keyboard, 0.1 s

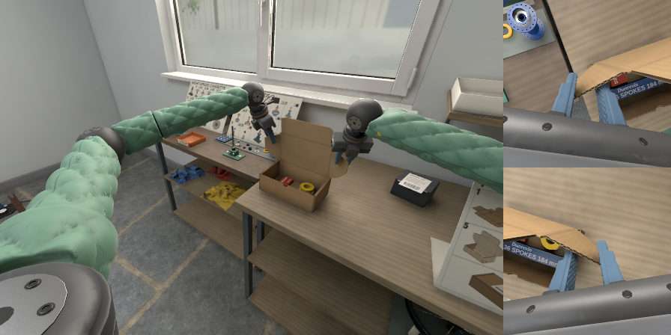R 314 382 664, 7 91 41, 99 -1 -14, 28. L 82 382 847, 39 91 16, 36 1 -93, 28. Base. Camera 1325, 0 52 85, 100 0 0

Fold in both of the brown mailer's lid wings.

R> a7 f1 s1 i2 e3 l1 x7 L> d1 f2 s6 i1 q3 l2 x5
